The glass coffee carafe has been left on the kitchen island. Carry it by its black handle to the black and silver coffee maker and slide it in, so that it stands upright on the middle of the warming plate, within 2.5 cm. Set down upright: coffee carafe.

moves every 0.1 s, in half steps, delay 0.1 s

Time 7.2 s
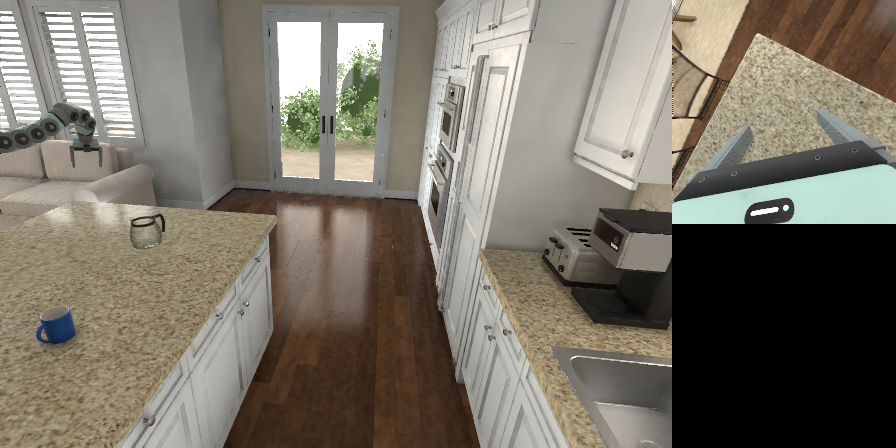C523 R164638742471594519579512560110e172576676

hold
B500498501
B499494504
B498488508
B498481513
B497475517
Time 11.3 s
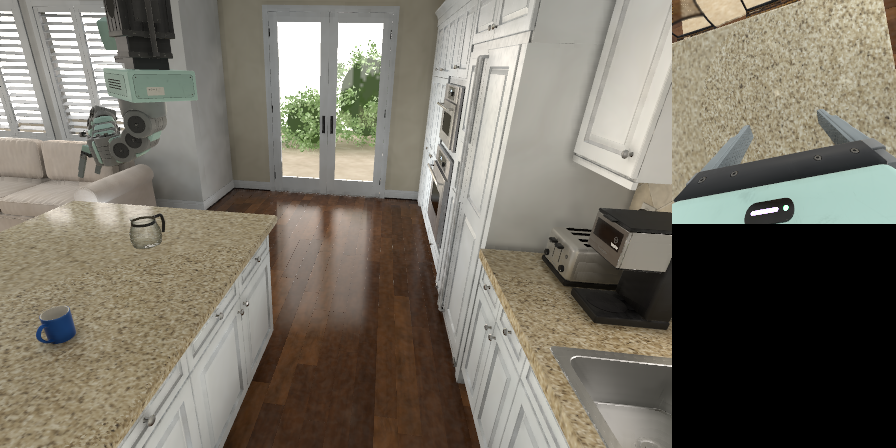C523 R192638701467594490505512599110e248576664

B497475515
B497470519
B496465523
B496459527
B496454530
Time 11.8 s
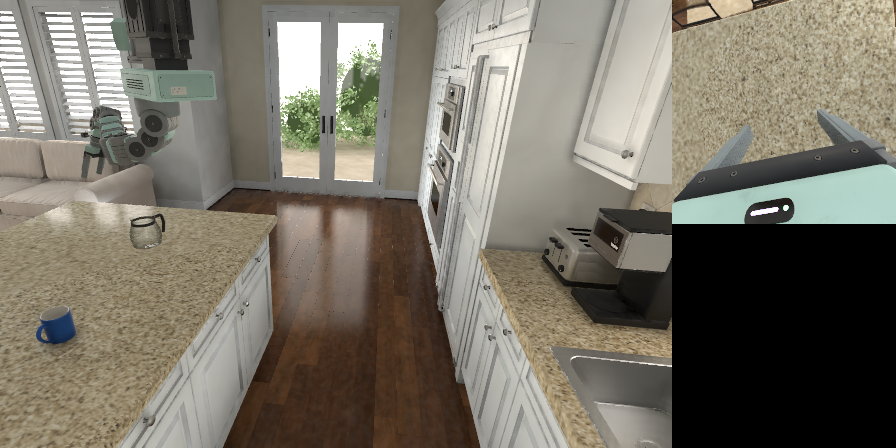C523 R196638699468594488499512599110e254576666

B495450533
B494446535
B494442538
B495439540
B495436542
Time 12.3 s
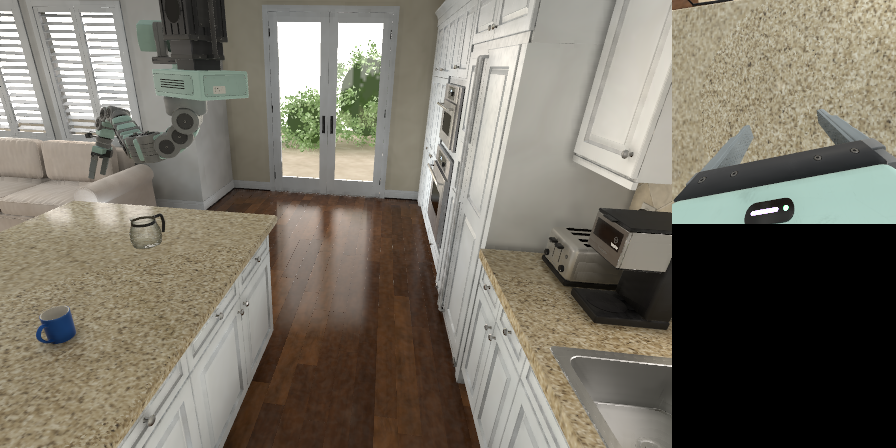C523 R205638696470594484484512598110e266576672

B494434544
B494432545
B494430546
B494429547
B494429547
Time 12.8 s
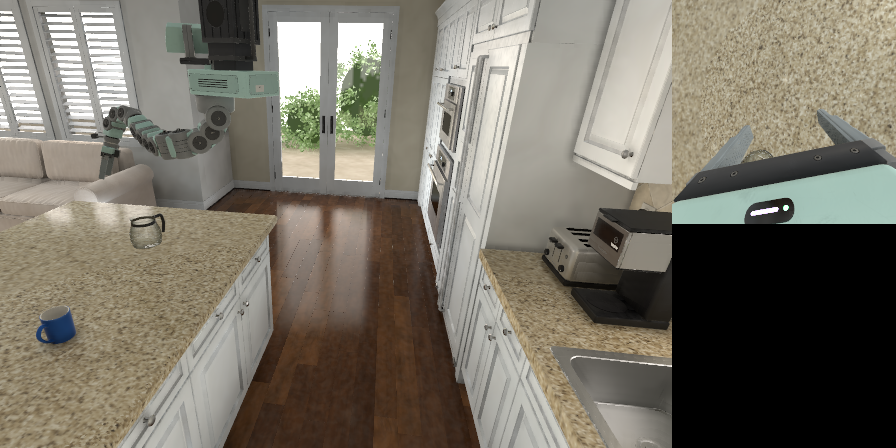C523 R216638695473594479467512594110e280576681

B494429546
B494430546
B494431546
B494432545
B494435543
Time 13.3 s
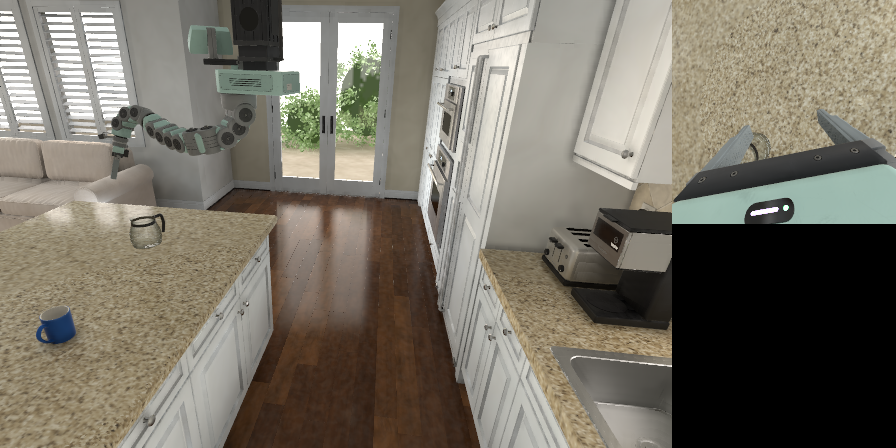C523 R227638695478594474451512586110e292576693

B494438541
B495441539
B495444536
B495448533
B495453531
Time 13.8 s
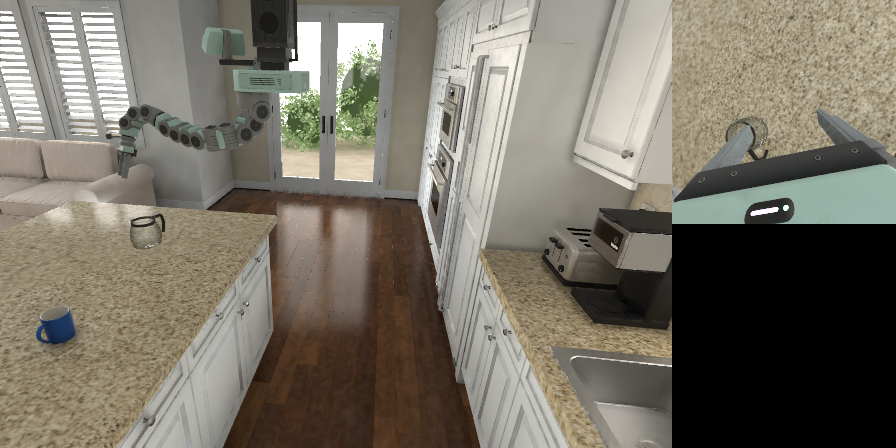C523 R235638697482594471440512579110e301576706

B496458528
B496463525
B496468521
B497474517
B498480513
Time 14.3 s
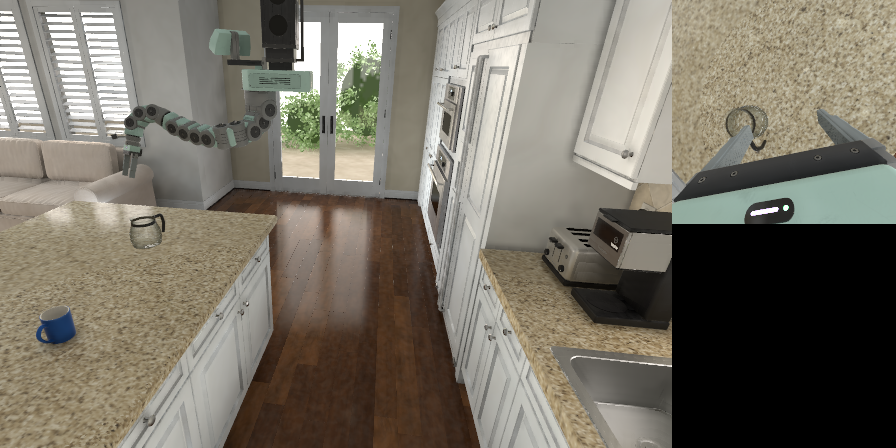C523 R242638700485594470431512572110e306576715

B498486510
B499492506
hold
hold
hold
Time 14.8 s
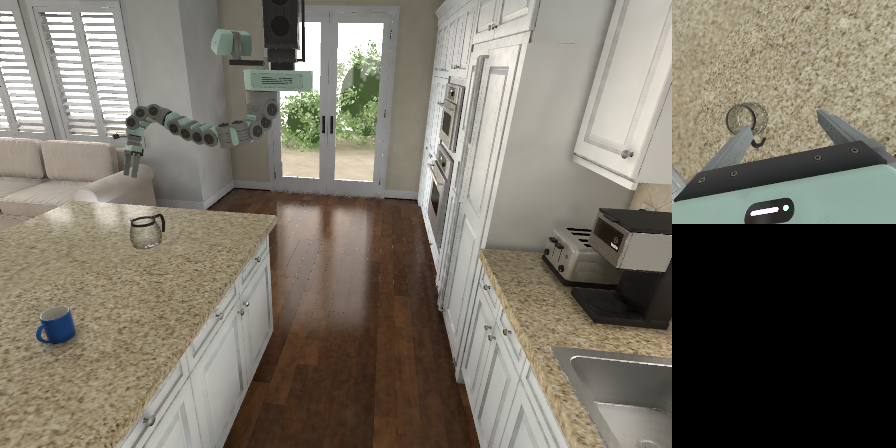C523 R243638700486594469429512570110e308576718

hold
R511510496502498501491
R524518494502496501500e524528506
R527520494502494504500e524548527
R525520496502494504500e522560551
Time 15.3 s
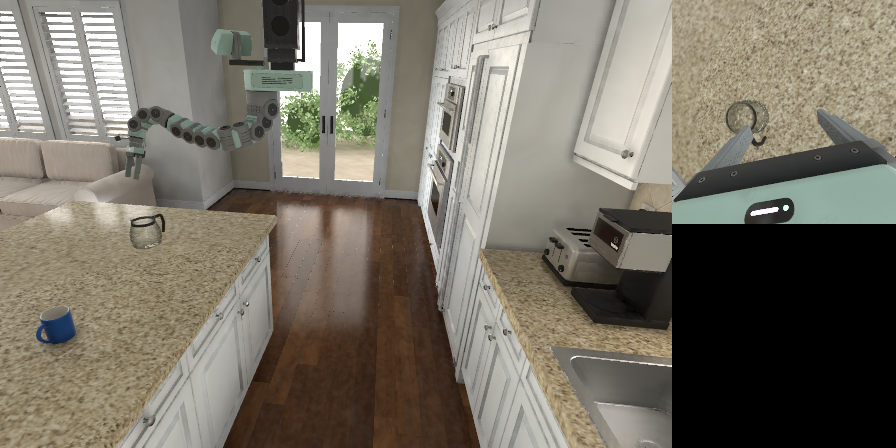C523 R246640699485594470428510569109e310579718

R535528491500492503481e522566569
R543534487499490502500e526560571
R546536487497488503500e525552565
R547538486498488506485e527550563
R560548486498486506500e530562572
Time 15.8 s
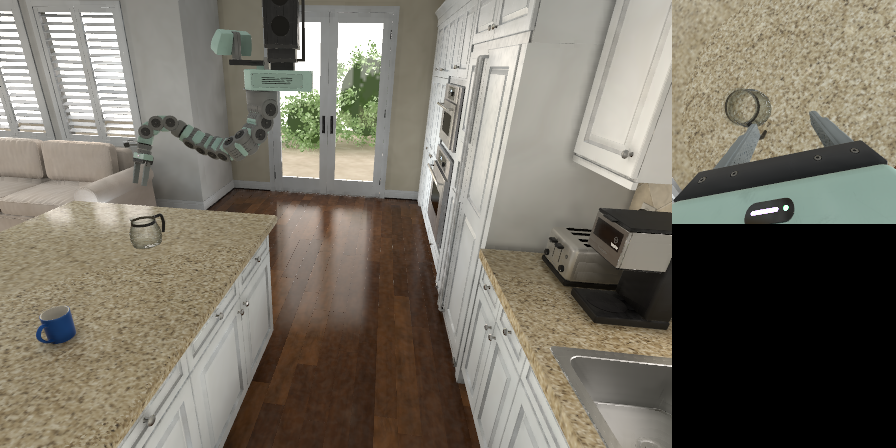C523 R256649696483594470422506562081e317595733

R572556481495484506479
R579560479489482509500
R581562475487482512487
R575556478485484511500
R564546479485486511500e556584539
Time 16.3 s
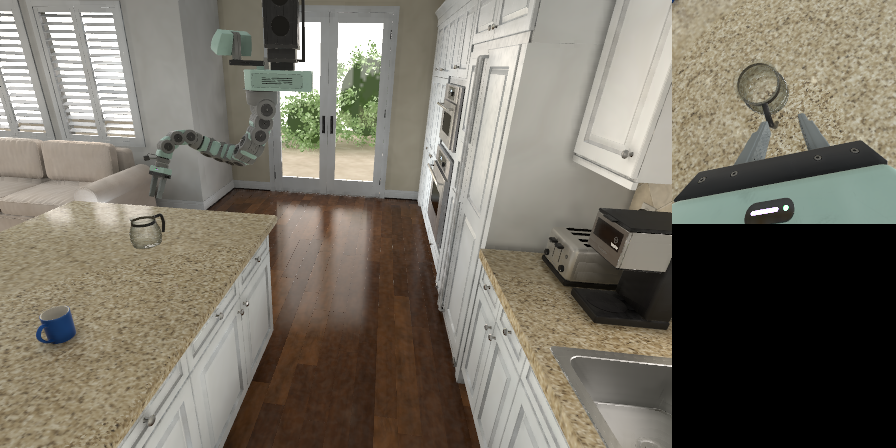C523 R274663692480591464414501551049e330610751

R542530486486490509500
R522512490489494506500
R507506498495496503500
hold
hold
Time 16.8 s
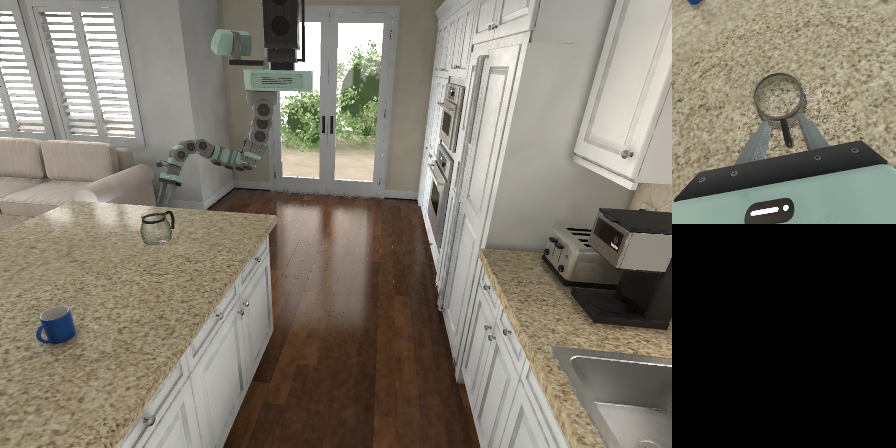C523 R286671688478586454410500543049e340623757

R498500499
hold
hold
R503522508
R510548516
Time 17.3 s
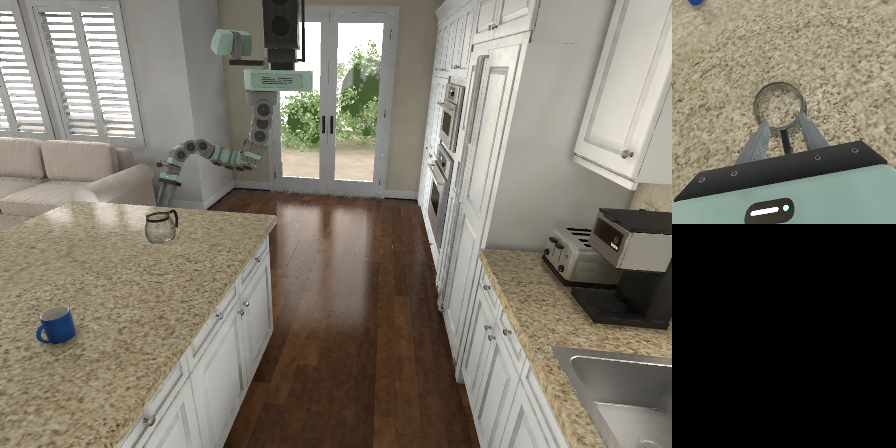C523 R285671688478586454410500543049e340623758

R516564522500498500500
R513568522
R514574523
R513572519500500500496
R506562508e518526500
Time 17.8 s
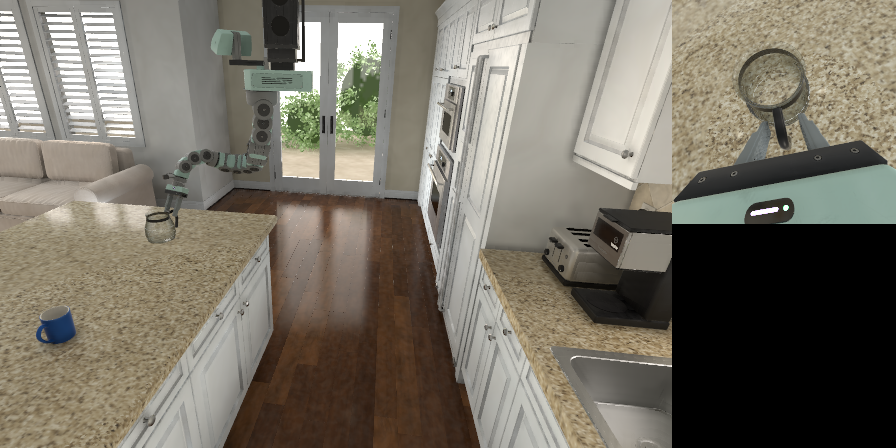C523 R289689694479586454409500542049e348633760

R503558500500498500492
R498552496
R497544492502500501470
R497534492
R497524495
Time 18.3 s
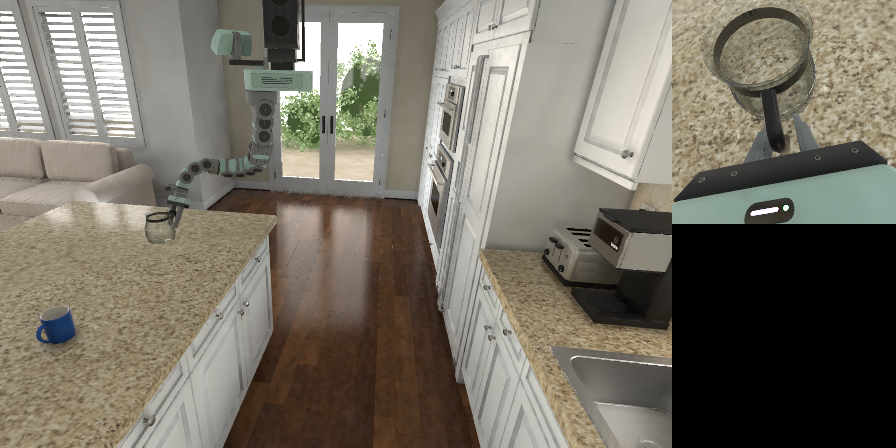C523 R289703694480586453409500541032e351640758

R495510496
R498504499
hold
R498500499499502502481
hold
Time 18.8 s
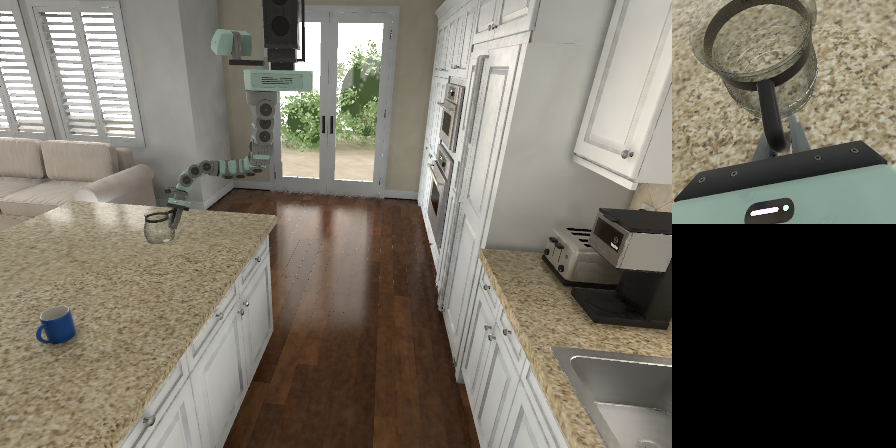C523 R289706693479586454409500541019e351642757

R500498500500500500500
hold
R500496500
R500478500
R498456499
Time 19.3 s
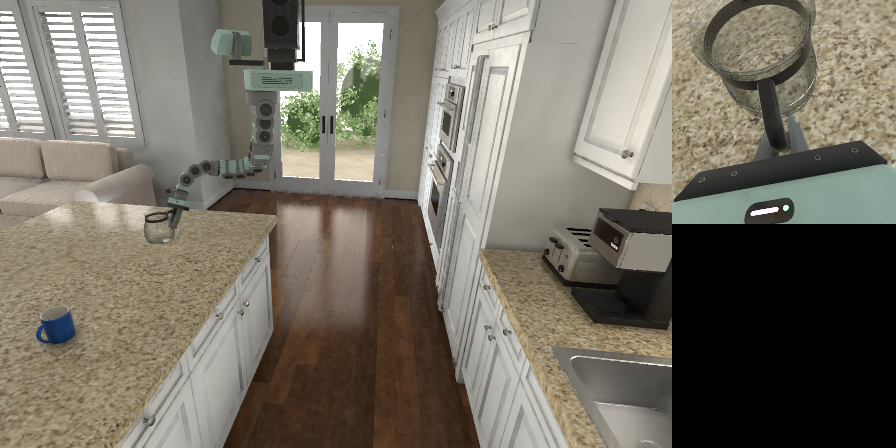C523 R289706693479586454409500541016e351642757

R497444497
R500440500e490468515
R498448499
R499464502
R501482498
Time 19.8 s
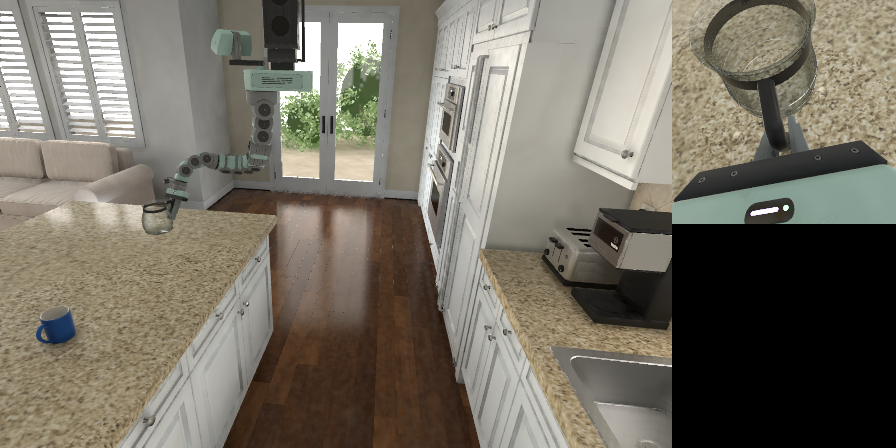C523 R289692693479586454409499541016e349635759

hold
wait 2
E501500
R500498500496500502500 E509499
E526497
E547495
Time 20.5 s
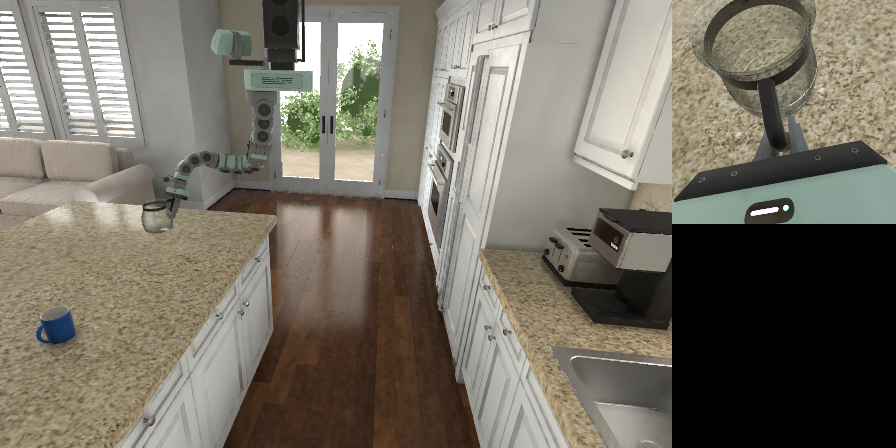C523 R289691693479586454409500541016e349634760

E571493
E593490
E614488
E633486
E649485
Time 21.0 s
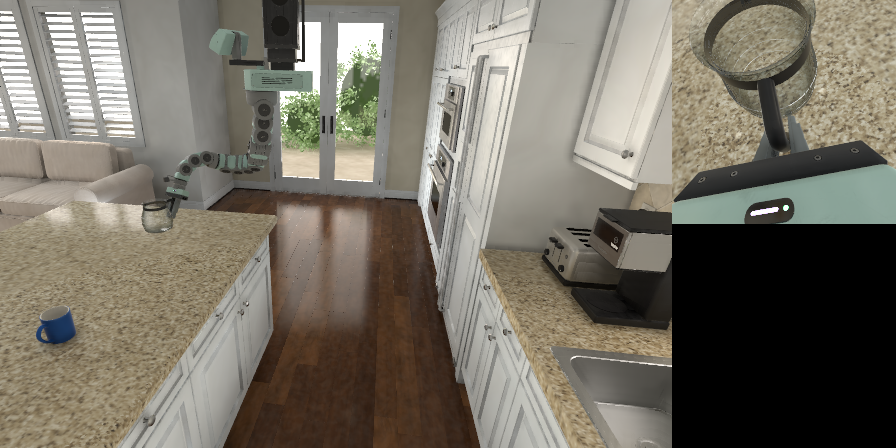C523 R289691693479586453409500541016e349634760

E662483
E671482
E677481
E679481
E678482
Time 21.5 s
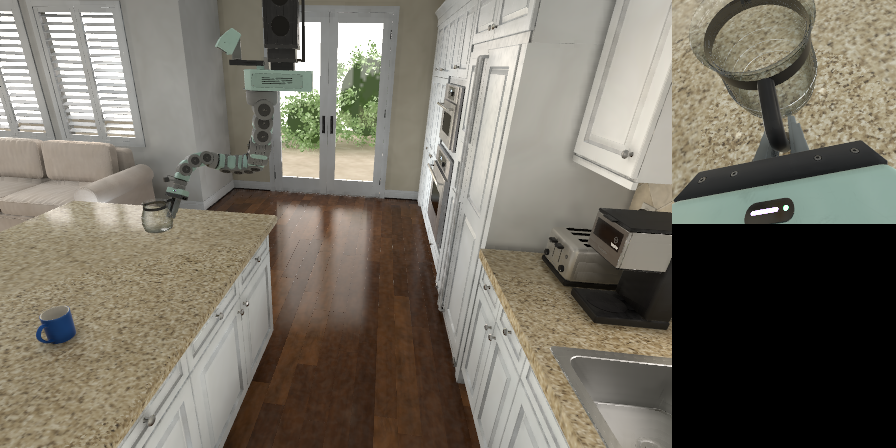C523 R289691693479586454409500541016e349634760

E673482
E664483
E652484
E637486
E619488
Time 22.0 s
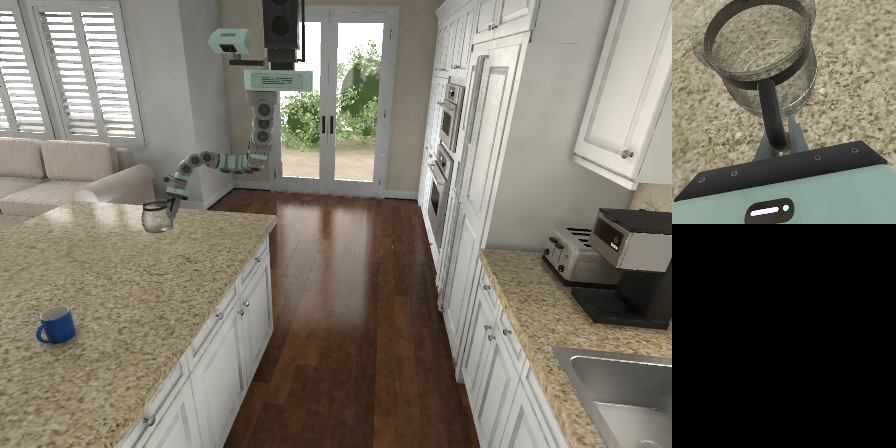C523 R289691693479586453409500541016e349634760

E598490
E575492
E551494
E528497
hold
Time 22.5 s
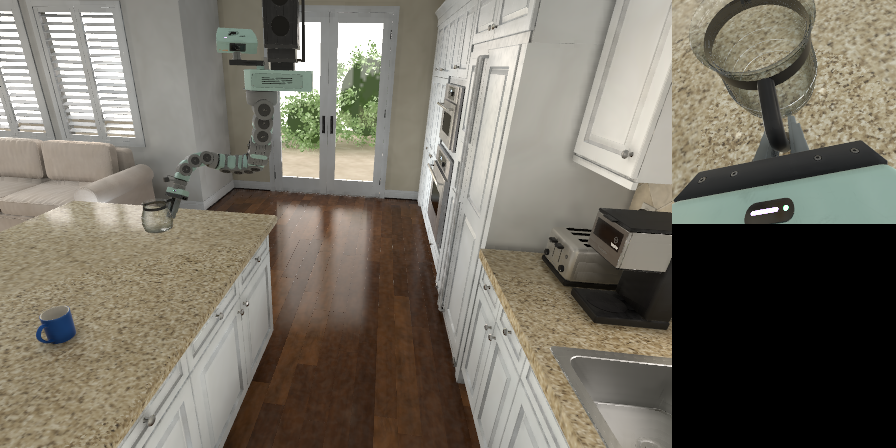C523 R289691693479586453409500541016e349634760

hold
hold
hold
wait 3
B497503503
B493506506
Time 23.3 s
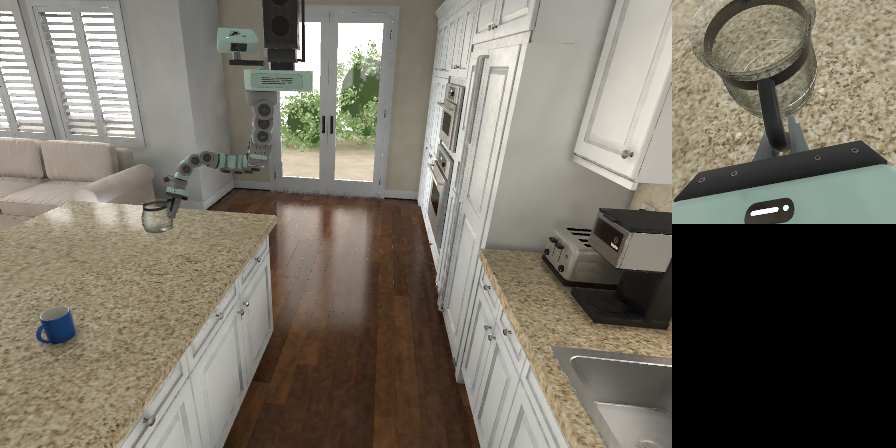C523 R289691693479586454409500541016e349634760

B489510510
B485513514
R499498497 B480517518
B476520522
B473524525
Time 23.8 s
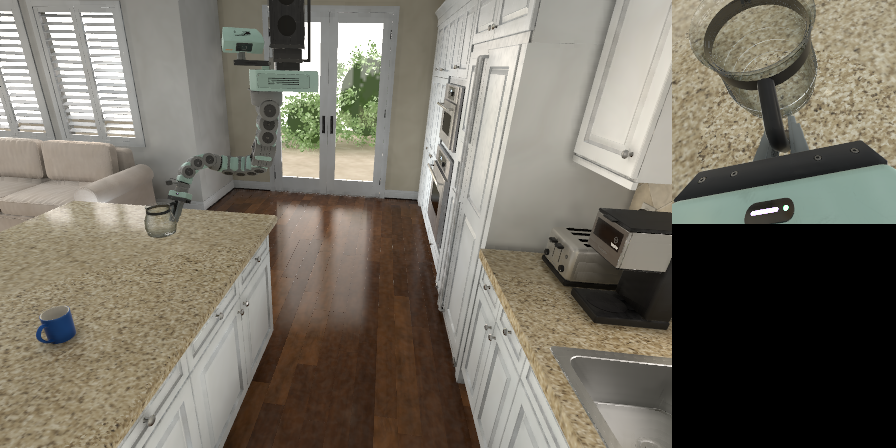C523 R300691678481586452407500536016e355634750

B469527528
B465529532
B462531535
B459534537
B457537540
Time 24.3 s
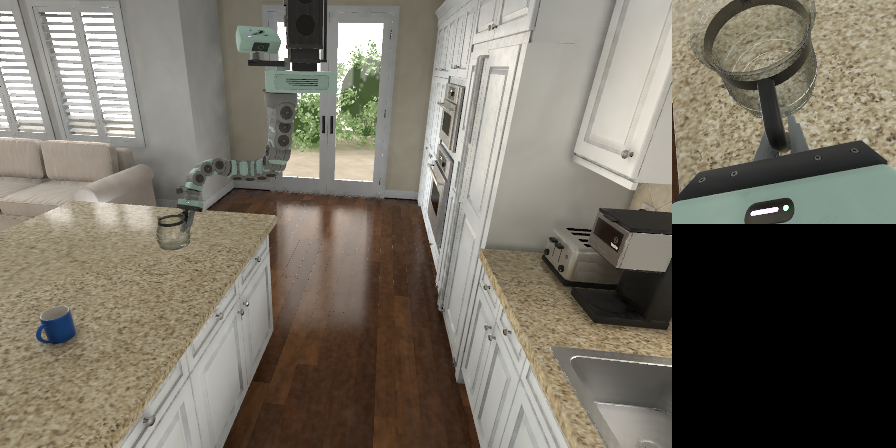C523 R327691647487586451403500525016e372634726

B454538542
B451540544
B449542546
B448543548
B446544549
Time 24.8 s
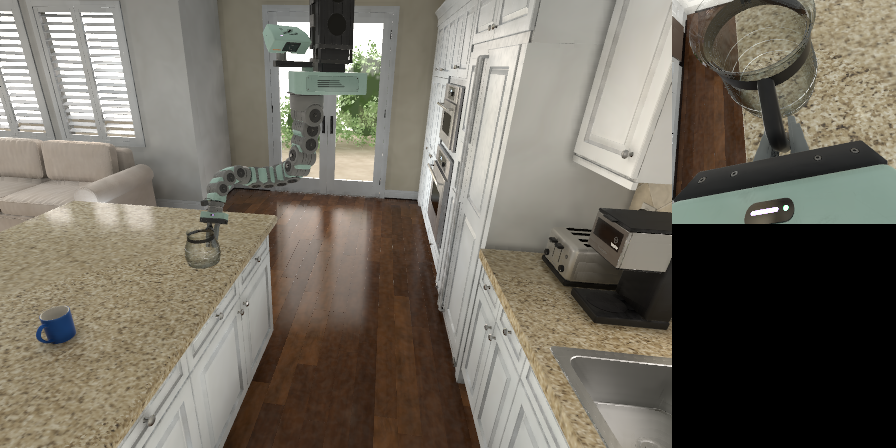C523 R366691613495586449400500510016e402634695

B445544549
B445545550
B444545550
B444546550
B445545550
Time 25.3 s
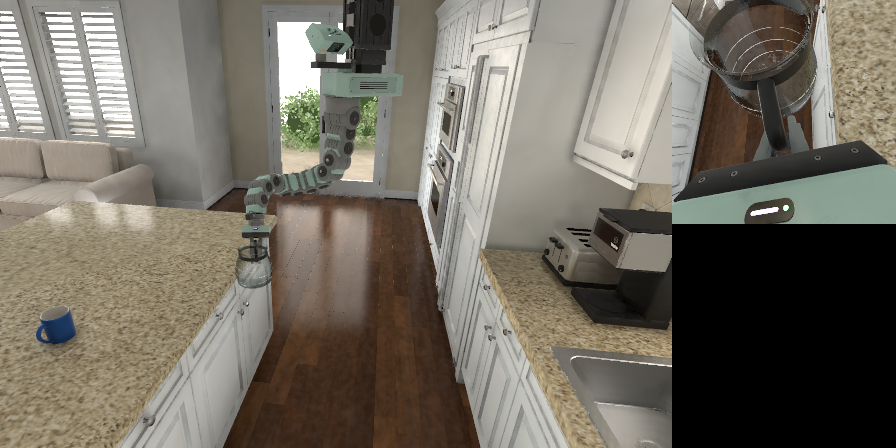C523 R429691576506586449401500488016e442634666

B446544550
B446544549
B447543547
B450541545
B452539544
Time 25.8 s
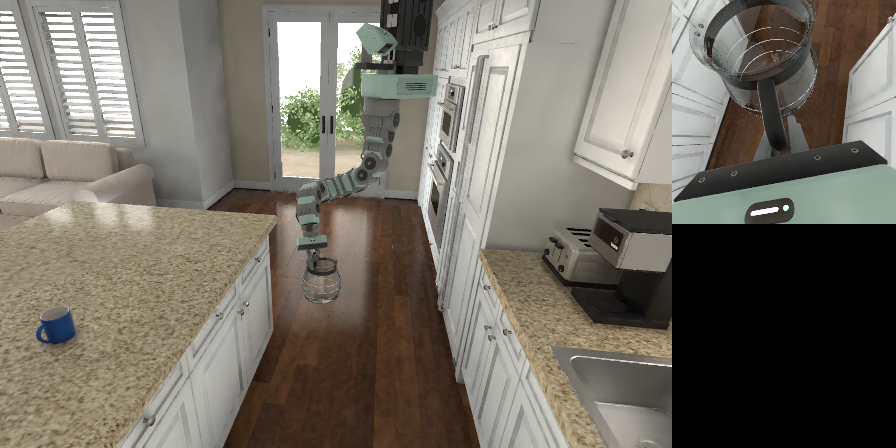C523 R491691555515586451405500470016e486634646

B454538542
B457536539
B460534536
B463531534
B466529531
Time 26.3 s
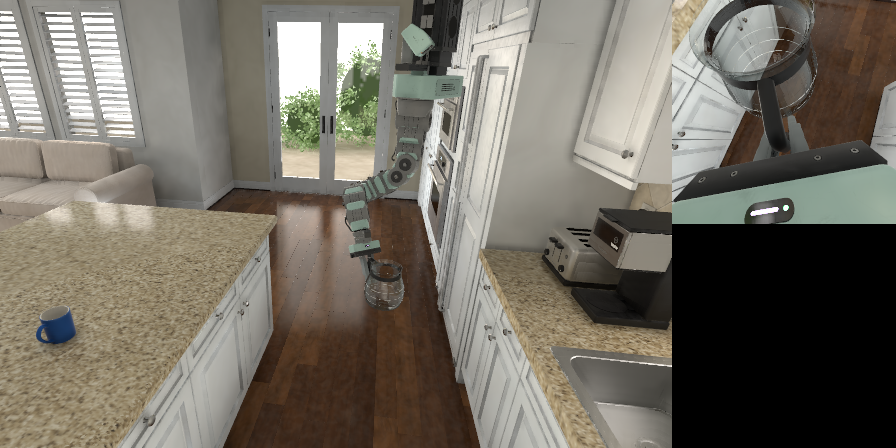C523 R543691547522586454410500456016e526634636

B470526528
B473523525
B477519521
B482516517
B486512513
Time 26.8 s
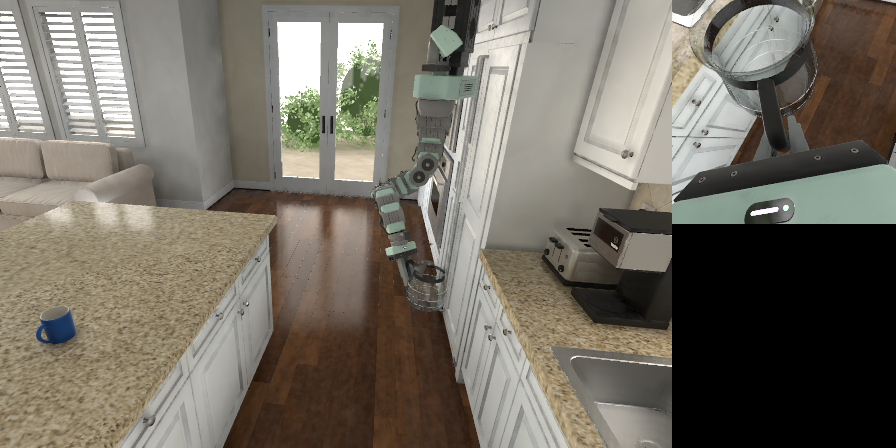C523 R576691546527586457415500447016e552634633

B490509510
B494506506
hold
hold
R504498499
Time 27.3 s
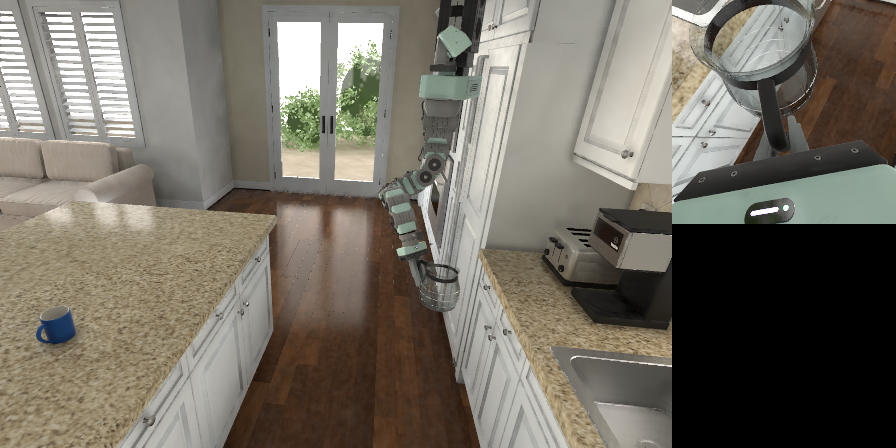C523 R585691546528586457417500445016e561634632

R528498499498494498500
R557498498498490498500
R583498496498486500500
R599500495498482498500
R607500496500480498500e537508467
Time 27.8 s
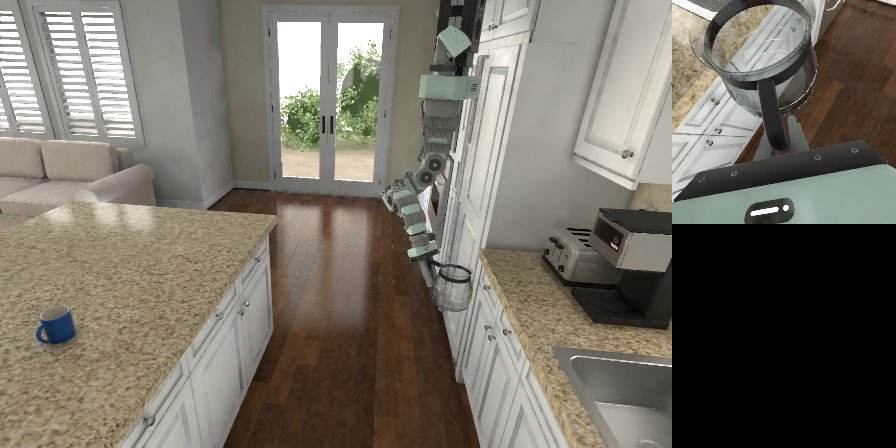C523 R598691546531586460421499438016e564636630

R609498497500480498500e541506465
R609498495498480498500e545508464
R609498497497480496500
R609498497497480496500
R609496499497480496500
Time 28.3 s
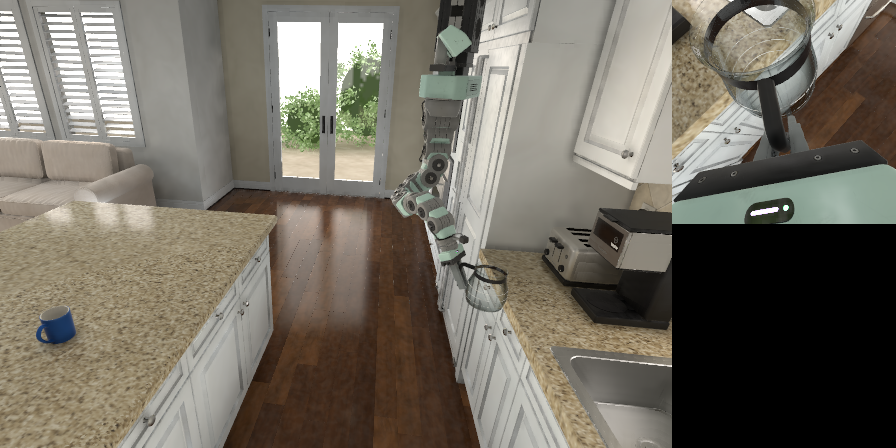C523 R628692545538586467435500424016e576638620

R609498499498480498500e556506460
R608498500498480498500
R608498500498480498500
R608500504499480496500
R608500504499480496500
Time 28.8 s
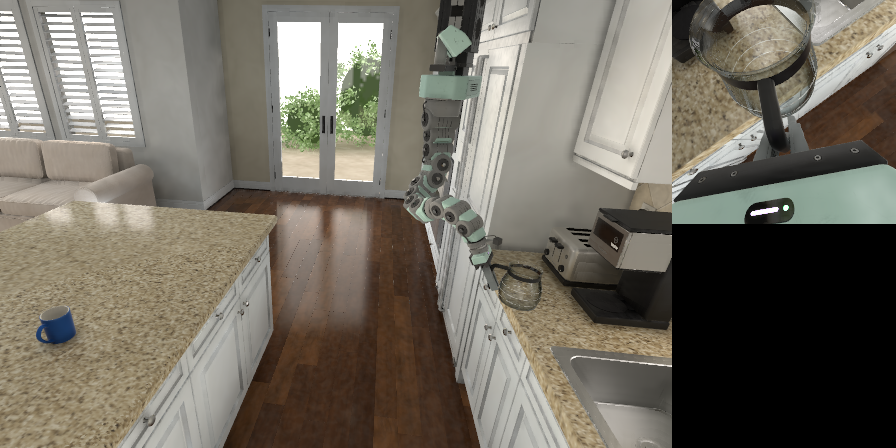C523 R658692545544586474450499413016e593640610

R608498502498480498500e570498461
R608496502498480498500
R608496502498480498500
R605498506498482498500
R606496504497486496500
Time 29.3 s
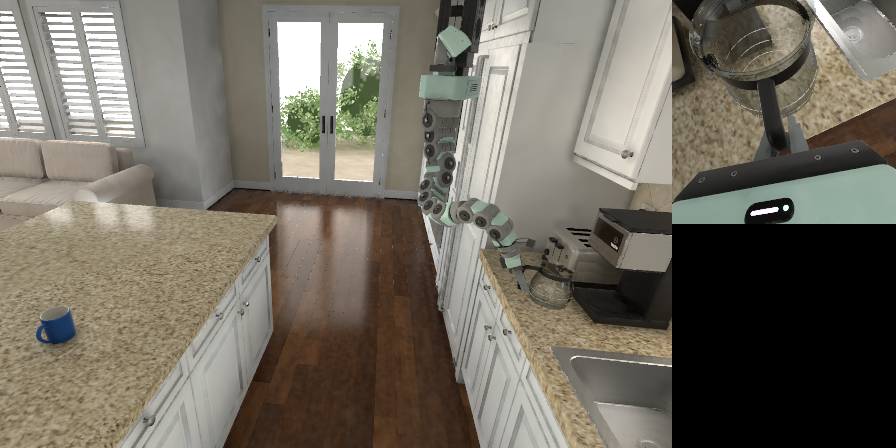C523 R687693546547586483467500405016e614641600

R600498503499492496500
R596498504499496496500
R592496504e573490489
R586496503
R581494500
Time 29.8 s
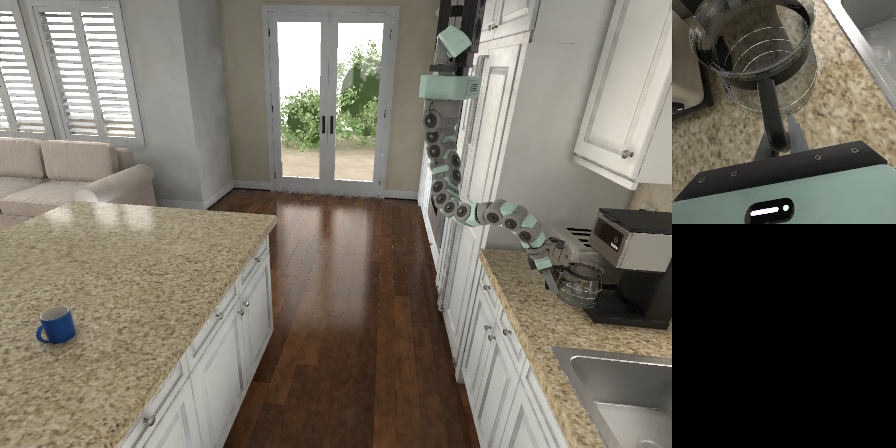C523 R714694548549586487473500404016e637639596

R575498501
R567498501
R563496501
R561498502
R557500500
